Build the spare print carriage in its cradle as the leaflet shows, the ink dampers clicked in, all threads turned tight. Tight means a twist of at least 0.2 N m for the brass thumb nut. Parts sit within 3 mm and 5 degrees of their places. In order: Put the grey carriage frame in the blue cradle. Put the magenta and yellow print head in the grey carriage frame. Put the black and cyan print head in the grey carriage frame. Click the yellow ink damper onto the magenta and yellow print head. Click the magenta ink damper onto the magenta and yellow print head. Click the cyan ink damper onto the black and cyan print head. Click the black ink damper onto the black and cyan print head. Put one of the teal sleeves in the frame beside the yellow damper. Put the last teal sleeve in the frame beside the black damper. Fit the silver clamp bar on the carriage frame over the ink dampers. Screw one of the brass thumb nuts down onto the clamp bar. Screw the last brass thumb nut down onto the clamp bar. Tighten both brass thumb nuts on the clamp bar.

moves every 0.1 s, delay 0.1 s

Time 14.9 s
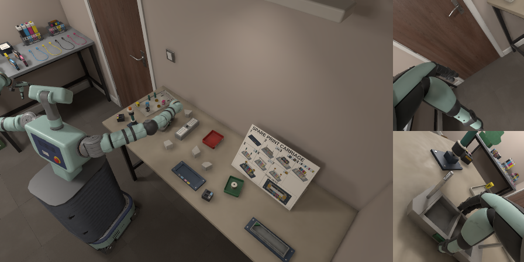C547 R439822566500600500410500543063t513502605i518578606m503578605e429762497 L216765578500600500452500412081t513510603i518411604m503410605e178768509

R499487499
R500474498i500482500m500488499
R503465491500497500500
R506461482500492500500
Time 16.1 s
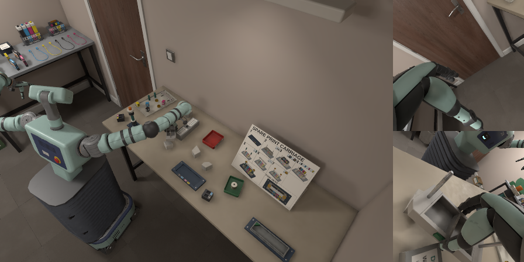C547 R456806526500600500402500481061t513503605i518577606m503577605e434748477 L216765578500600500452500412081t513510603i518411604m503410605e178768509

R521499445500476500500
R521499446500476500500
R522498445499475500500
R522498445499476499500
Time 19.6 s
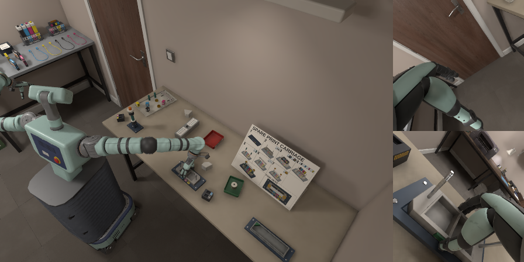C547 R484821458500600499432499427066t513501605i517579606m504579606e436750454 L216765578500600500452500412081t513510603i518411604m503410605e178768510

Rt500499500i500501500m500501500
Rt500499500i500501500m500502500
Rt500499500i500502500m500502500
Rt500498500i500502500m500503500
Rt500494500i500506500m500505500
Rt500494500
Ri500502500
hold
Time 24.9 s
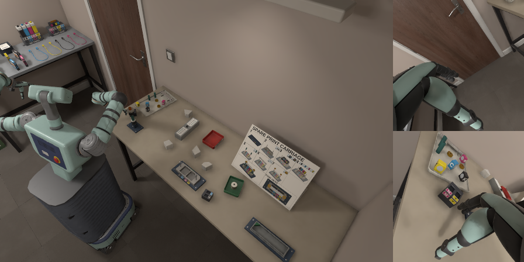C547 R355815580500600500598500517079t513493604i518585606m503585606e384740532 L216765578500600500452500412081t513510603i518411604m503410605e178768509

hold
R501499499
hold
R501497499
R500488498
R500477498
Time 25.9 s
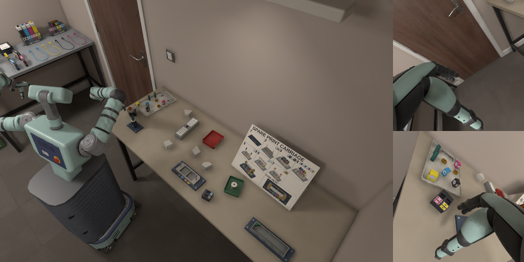C547 R355800580500600500598500517079t513493604i518585606m503585606e383729528 L216765578500600500452500412081t513510603i518411604m503410605e178768509

R501480499
R501493499
hold
hold
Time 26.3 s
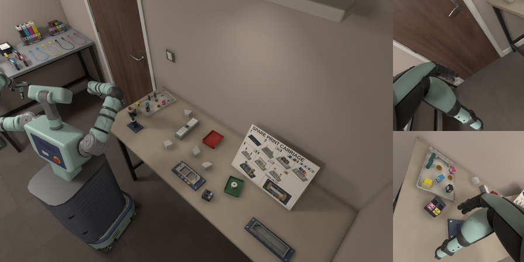C547 R355793580500600500598500517079t513493604i518585606m503585606e383726527 L216765578500600500452500412081t513510603i518411604m503410605e178768509

B500500501
B501497509
B502491525
B504485542
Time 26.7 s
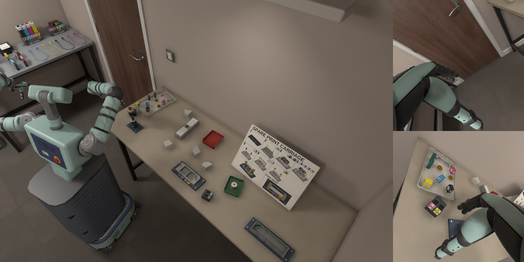C547 R354793581500600500598500519079t513493604i518585606m503585606e383726529 L214765577500600500454500411081t513510603i518411604m503410605e178768505

B505480554
B506479559
B505480556
B504483546
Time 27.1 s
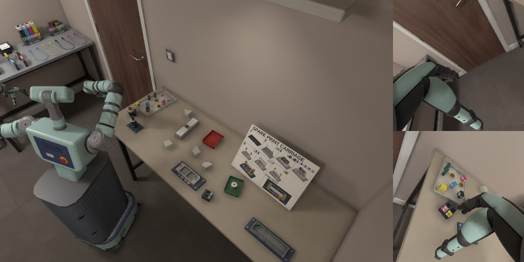C547 R344793586500600500594500535079t513493604i518585606m503585606e381726541 L208765559500600500470500405081t513510603i518411604m503410605e183768482

B503489531
R499498499 B501495514
hold
hold
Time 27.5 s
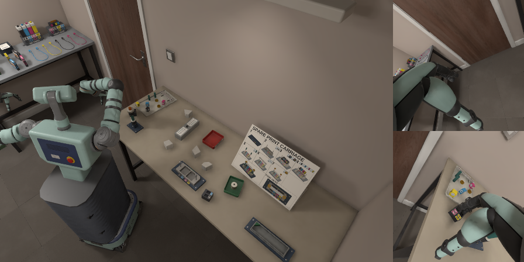C547 R339794589500600500591500543079t513493604i518585606m503585606e379726544 L205765551500600500477500403081t513510603i518411604m503410605e186768474

hold
hold
hold
hold
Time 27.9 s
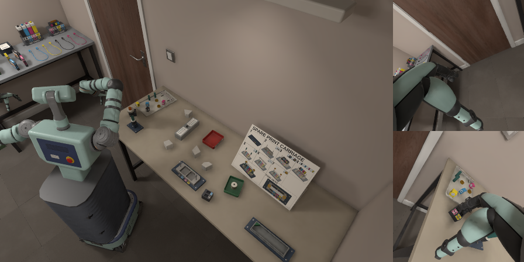C547 R339793588500600500591500542079t513493604i518585606m503585606e379726544 L205765551500600500477500403081t513510603i518411604m503410605e186768474

hold
hold
R503501497500508500500t500505500i500498500m500496500
R507504495500517500500
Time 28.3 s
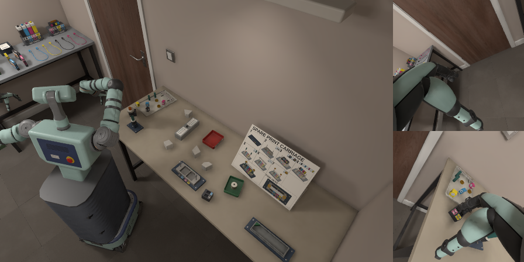C547 R339794588500600500593500538077t513494605i518584606m503584606e379726544 L205765551500600500477500403081t513510603i518411604m503410605e186768474

R510506494500524500500t500505500m500496500
R511507493500529500500i500501499m500497500
R512509491500532500500i500503499
R513509491500534500500
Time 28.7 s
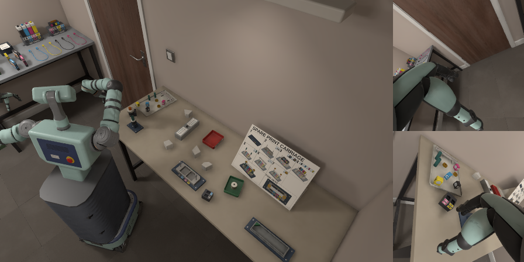C547 R344798585500600500600500496068t513499605i517579607m504580606e377730546 L205765551500600500477500403081t513510603i518411604m503410605e186768474

R513509491500534500500t500507501m500498500
R513509491500534500500t500501500i500506498m500499500
R513509492500534500500t500499500i500503499e511520506
R513509493500534500500i501503498e514521505
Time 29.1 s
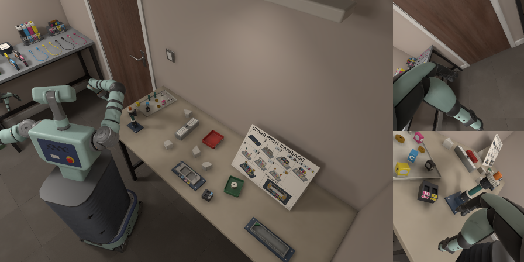C547 R349802582500600500584500445065t513501605i517580607m504579606e381737549 L205765551500600500477500403081t513510603i518411604m503410605e186768474

R514509493500534500500e517521504
R515508494500533500500e521521502
R515509495500533500500e523524501
R516508496500534500500t500502501i500505499m500499500
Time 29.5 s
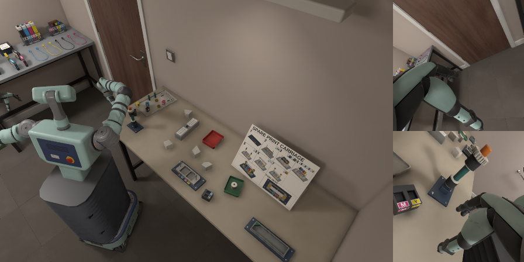C547 R355807580500600500545500411066t513500605i518579607m504579606e391747549 L205765551500600500477500403081t513510603i518411604m503410605e186768474

R516507498500534500500t501514500i500498500m500495499
R516507499500534500500t501524499i499490501m500492499
R516506501500534500500t501526497i499486501m500492499
R516505503500534500500t499488499i500505498m500505500
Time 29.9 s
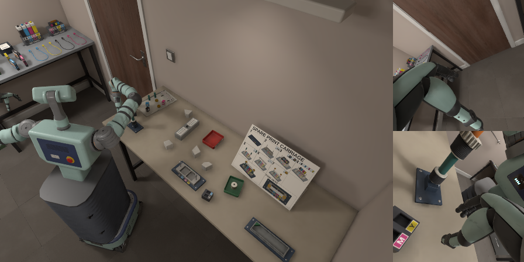C547 R362810580500600500494500400038t513521605i517571608m504572605e403757547 L205765551500600500477500403081t513510603i518411604m503410605e186768474

R516503506500534500500t499479500i501508498
R515501509500534500500t499487500i501500498m500500501
R514500510500534500500t500493499i500500499m500501500e518523490
R513500511500534500500t500495499i500502499m500502500
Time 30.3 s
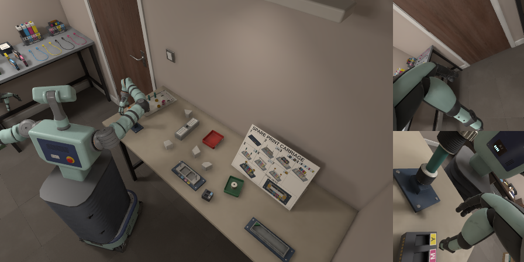C547 R368812584500600500444500417057t512505605i518574606m504575605e413767542 L205765551500600500477500403081t513510603i518411604m503410605e186768474

R513500511500534500500
R513500511500534500500t500497500i500503500
R512502510500532500500
R510503509501530500500
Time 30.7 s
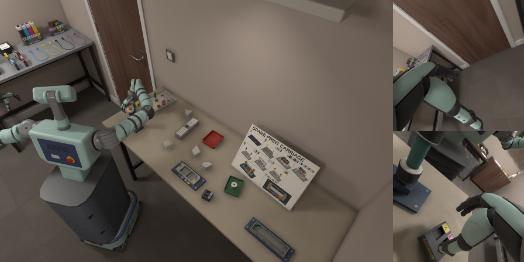C547 R374813590500600499410500456067t512500604i518579605m503579605e420775536 L205765551500600500477500403081t513510603i518411604m503410605e186768474

R507504506501524500500
R504505502500517500500
R502503500500509501500
hold
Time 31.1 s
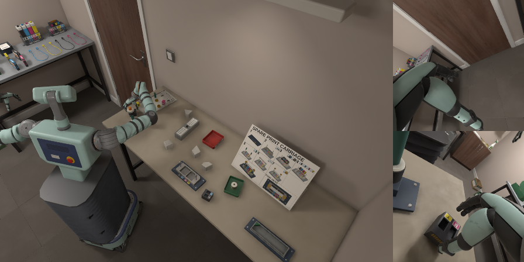C547 R376815592500600500402500481067t512500604i518579605m503579605e424780532 L205765551500600500477500403081t513510603i518411604m503410605e186768474

hold
R500499498
R500500498
R500506499
R500511499500499499500
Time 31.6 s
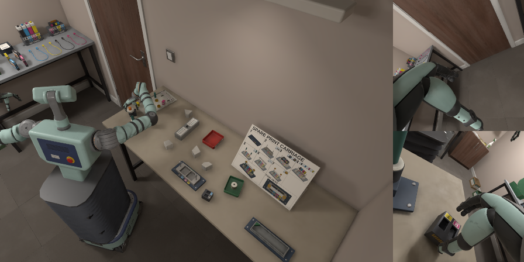C547 R376816592499600500402499481067t512500604i518579605m503579605e424781532 L205765551500600500477500403081t513510603i518411604m503410605e186768474

R500512499
R500510499
R501505498501500500500
R501500498
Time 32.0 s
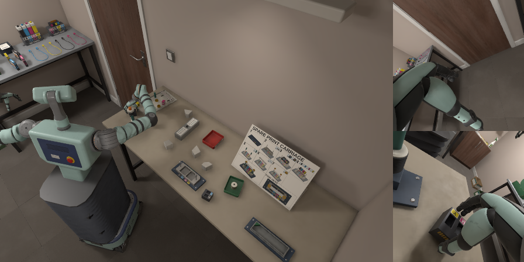C547 R376821592500600500402500481067t512500604i518579605m503579605e423783532 L205765551500600500477500403081t513510603i518411604m503410605e186768474

hold
hold
Rt500503500i500498500m500497500
Rt500506500i500495500m500495500
Rm500495500
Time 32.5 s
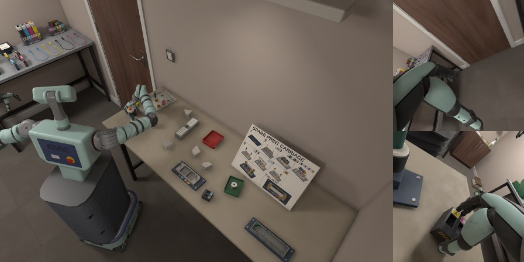C547 R376821592500600500402500481062t512502604i518577605m504576605e423783531 L205765551500600500477500403081t513510603i518411604m503410605e186768474

Rt500505500i500495500m500495500
Rt500505500i500495500m500495500
Rt500505500i500495500m500495500
Rt500505500i500495500m500495500
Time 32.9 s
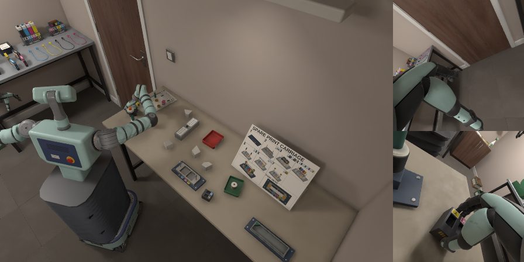C547 R376821592500600500402500481050t512508604i518571605m504570605e423783531 L205765551500600500477500403081t513510603i518411604m503410605e186768474

Rt500505500i500495500m500495500
Rt500499500i500499500m500501500
Rt501509500i500495500m500498500
Rt501519498i500490499m500495499
Rt502527495i499485498m500491498
R501497499500499500500t502525495i499485497
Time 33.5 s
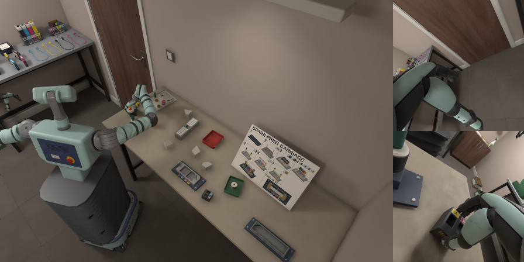C547 R376821592500600500402500481045t513511605i518568605m504569605e423783531 L205765551500600500477500403081t513510603i518411604m503410605e186768474

R501486499500494500500t502525494i499483497m500490498
R502472498500488500500i500483497
R505459497500482500500
R510450496500477500500
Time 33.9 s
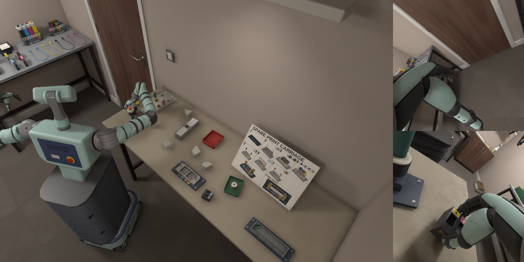C547 R376813592500600500405500468044t513511604i517568605m503568605e422774535 L205765551500600500477500403081t513510603i518411604m503410605e186768474

R520449493500474500500
R530453490500473500500
R541465487500473500500
R550478485500473500500
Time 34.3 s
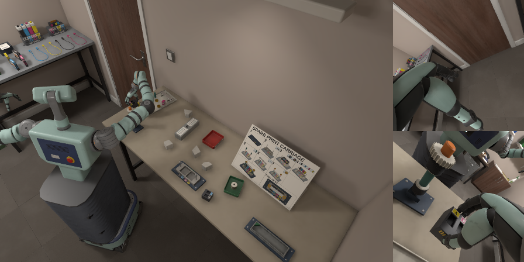C547 R386793589500600501425501434044t513511604i518568605m503568605e421753536 L205765551500600500477500403081t513510603i518411604m503410605e186768474

R555488484500473499500
R556495484500473499500
R556498483499472499500e496469493
R556499482499473499500e497472493
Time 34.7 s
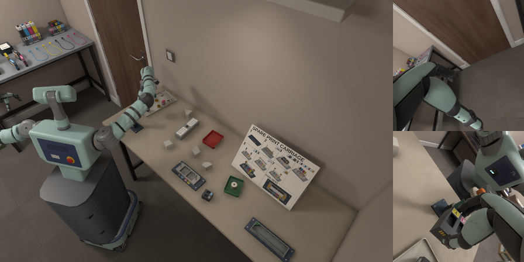C547 R410789582499600501458501409044t513511604i518568605m503568605e422739532 L205765551500600500477500403081t513510603i518411604m503410605e186768474

R554500483500474499500
R550502485500475499500t500525495
R539506488500481499500
R526508492500487499500
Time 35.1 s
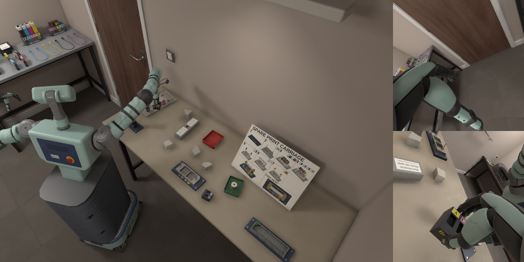C547 R432790576499600501494501400044t512511604i518568605m503568605e424734528 L205765551500600500477500403081t513510603i518411604m503410605e186768474

R513505495500492499500
hold
hold
hold
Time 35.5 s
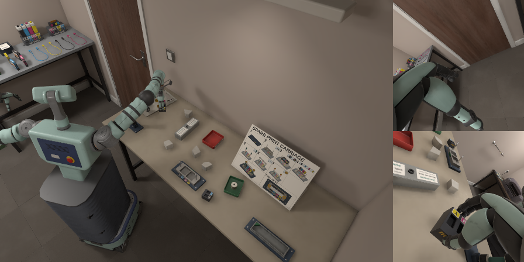C547 R437792574500600500504500400044t511511604i518568605m503568605e425734527 L205765551500600500477500403081t513510603i518411604m503410605e186768474

Rt503525494
B500499494
B501498485
B501497474
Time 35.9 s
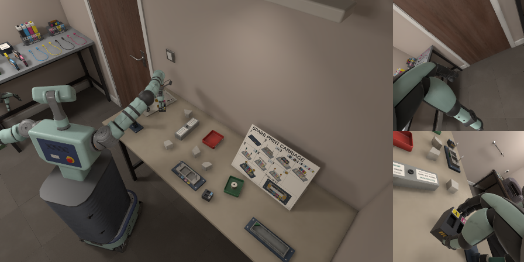C547 R438792573500600500503500400044t512511604i518568605m503568605e426734525 L206765552500600500476500403081t513510603i518411604m503410605e186768477

R502500499 B502496463
B502495454
B502494446
B503493438
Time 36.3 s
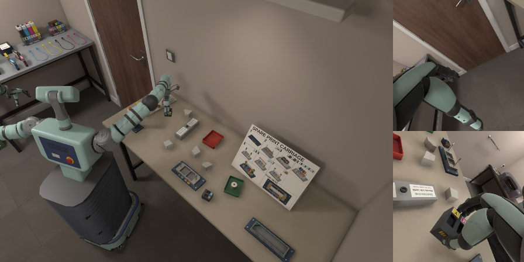C547 R452792557500600500490500400044t512511604i518568605m503568605e435734509 L219765565500600500464500407081t513510603i518411604m503410605e191768494

B503492432
B503491427
B503491425
B503491423
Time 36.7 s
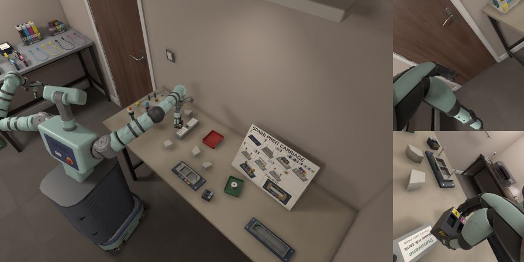C547 R472792525500600500469500405044t512511604i518568605m503568605e445734482 L246765583500600500445500417081t513510603i518411604m503410605e203768521

B503491423
B503491425
B503492429
B503492434
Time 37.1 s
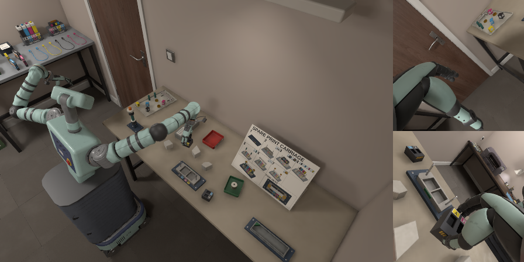C547 R485792487500600501448501415044t512511604i518568605m503568605e449734451 L279765596500600500427500432081t513510603i518411604m503410605e223768545

B503493440
B502494447
B502495456
Rt503525495 B502496466
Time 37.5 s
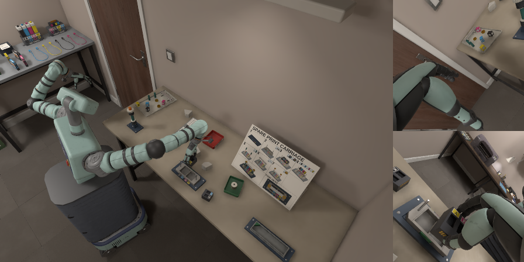C547 R489792456500600501433500425044t512511604i518568605m503568605e447734429 L306765600500600500416500446081t513510603i518411604m503410605e240768559

B501497476
B500498487
hold
hold
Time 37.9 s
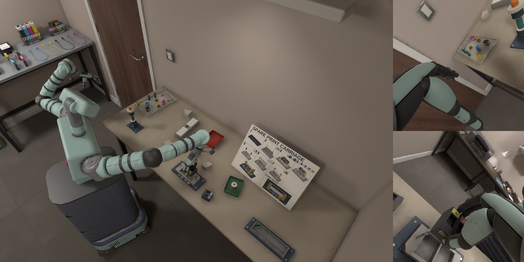C547 R489792445500600501429501430044t513511604i518568605m503568605e446734423 L315765600500600500413500451081t513510603i518411604m503410605e245768563

hold
hold
hold
hold
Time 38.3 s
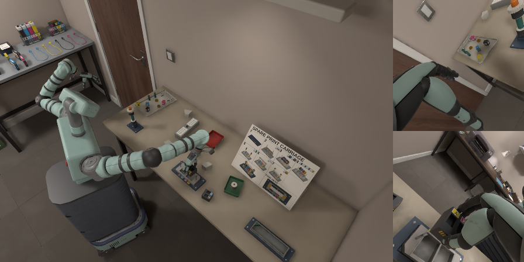C547 R489792446500600500429500430044t513511604i518568605m503568605e446734423 L314765600500600500413500451081t513510603i518411604m503410605e245768563

hold
hold
R499506509
R499515517500499500500
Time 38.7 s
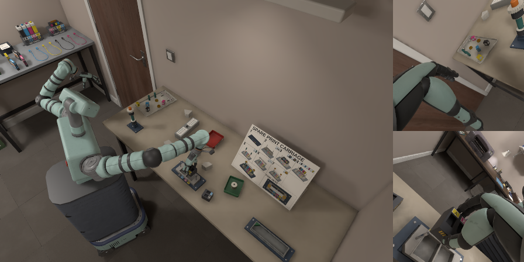C547 R489793447500600500429501430044t513511604i518568605m503568605e446735424 L314765600500600500413500451081t513510603i518411604m503410605e245768563

R500528515500498500500
R500537508500498500500
R499534502501498500500
R499525499
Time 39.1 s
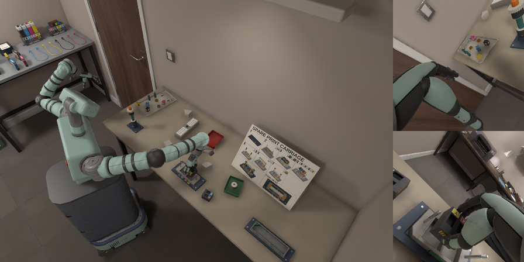C547 R489808452500600500431500427044t513511604i518568605m503568605e449744428 L315765601500600500413500451081t513510603i518411604m503410605e245768563

R499512499
R498502499
hold
hold
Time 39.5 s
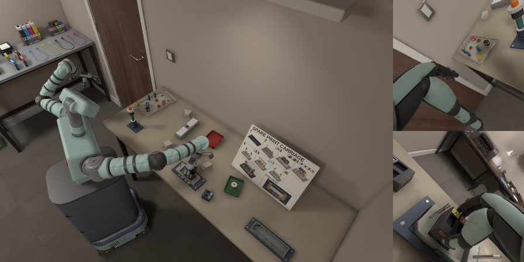C547 R489811452500600501431501427044t513511604i518568605m503568605e449746427 L314765600500600500413500451081t513510603i518411604m503410605e245768563

R500499499500499500500
R499501500
R498502500499498501500
R499503500
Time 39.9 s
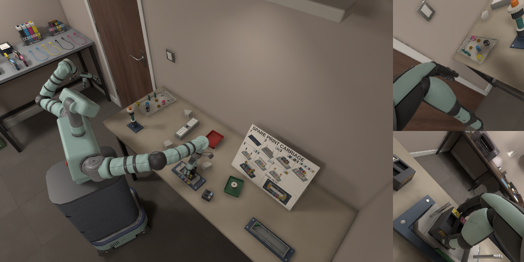C547 R489812452499600500433500426044t513511604i518568605m503568605e449747428 L314765600500600500413500451081t513510603i518411604m503410605e245768563

R499503499500500501500
R499503499
R499504499
R499504499
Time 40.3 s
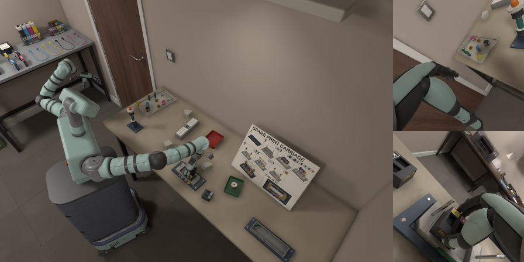C547 R489814452498600500433499426044t514511604i518568605m503568605e449748429 L314765600500600500413500451081t513510603i518411604m503410605e245768563

R499505500
R498506500t499526494
R499498500
hold
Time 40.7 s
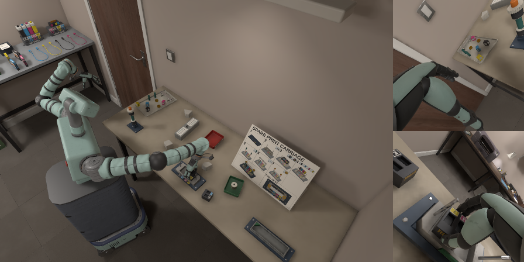C547 R489815452498600500433499426044t514511604i518568605m503568605e449749429 L314765600500600500413500451081t513510603i518411604m503410605e245768563

R498499500
hold
hold
hold
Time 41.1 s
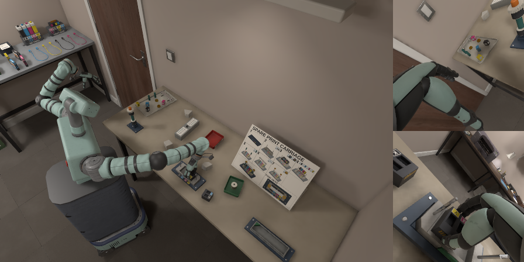C547 R489815452498600500433499426044t513511604i518568605m503568605e449749429 L314765600500600500413500451081t513510603i518411604m503410605e245768563

hold
R499500500
R498502500499500499500
R498503499
R499504499500500499500
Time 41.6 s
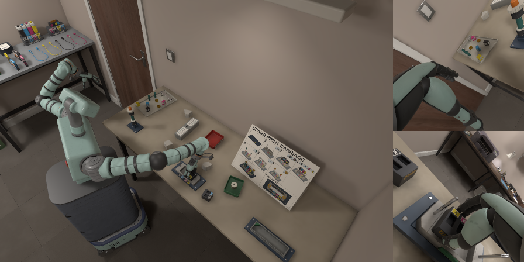C547 R488816452499600499433499426044t513511604i518568605m503568605e450750429 L314765600500600500413500451081t513510603i518411604m503410605e245768563

R499504499
R498503499499501499500
hold
hold
